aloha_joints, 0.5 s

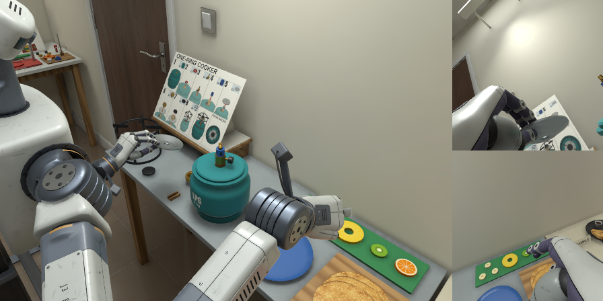R joints 108 117 -92 122 -92 51 -119, 422 -483 339, 45 54 -71, 77 -64 1, 96, tips 15 -12 123, 24 104 125, 6 106 126, -10 40 66, -21 39 60. L joints 24 38 -86 135 -82 -88 82, 411 83 228, 95 0 -31, -31 0 -95, 0, tips 14 -40 124, 24 -54 125, 6 -55 126, -10 -42 58, -22 -41 52. Torso joints 658. Base. Camera -55 -733 820, 58 60 -56, 73 -69 2
[0.427, 0.659, -1.502, 2.356, -1.430, -1.534, 1.438, 0.00, 0.014, -0.040, 0.124, 0.024, -0.054, 0.125, 0.006, -0.055, 0.126, -0.010, -0.042, 0.058, -0.022, -0.041, 0.052, 1.894, 2.045, -1.605, 2.133, -1.603, 0.894, -2.072, 1.00, 0.015, -0.012, 0.123, 0.024, 0.104, 0.125, 0.006, 0.106, 0.126, -0.010, 0.040, 0.066, -0.021, 0.039, 0.060, 0.658, 0.000, 0.000, 0.000]

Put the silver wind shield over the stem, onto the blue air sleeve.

[0.606, 0.265, -1.440, 2.079, -1.434, -1.469, 1.315, 0.00, 0.016, -0.049, 0.121, 0.023, -0.049, 0.124, 0.006, -0.051, 0.123, -0.010, -0.042, 0.057, -0.021, -0.041, 0.052, 1.894, 2.046, -1.604, 2.133, -1.602, 0.894, -2.072, 1.00, 0.015, -0.012, 0.123, 0.024, 0.106, 0.124, 0.006, 0.107, 0.126, -0.010, 0.040, 0.066, -0.021, 0.039, 0.060, 0.658, 0.000, 0.000, 0.000]
